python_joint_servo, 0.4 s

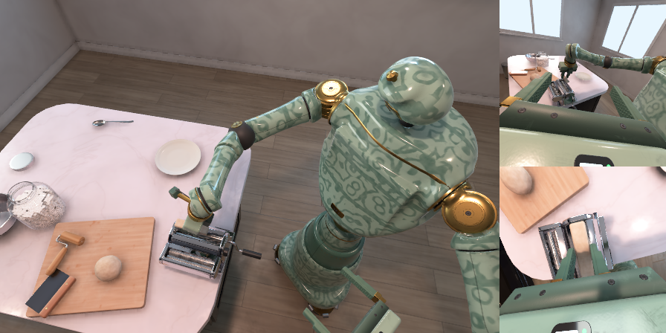R joints 75 20 -62 72 94 -131 -44, 600 -201 179, 22 -25 -94, -76 -65 0, 28. L joints 46 54 -20 104 -66 74 -73, 454 192 400, 14 -99 -7, -99 -14 -2, 110. Torso joints 430. Camera 669 208 1017, -34 -48 -81, -83 55 2
right.servo_j([1.316, 0.354, -1.081, 1.249, 1.642, -2.293, -0.763])
right.gripper.move(0.028)
left.servo_j([0.798, 0.950, -0.351, 1.821, -1.149, 1.288, -1.280])
left.gripper.move(0.110)
torso.move(0.430)

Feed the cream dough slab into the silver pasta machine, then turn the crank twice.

right.servo_j([1.264, 0.340, -1.093, 1.242, 1.560, -2.217, -0.802])
right.gripper.move(0.027)
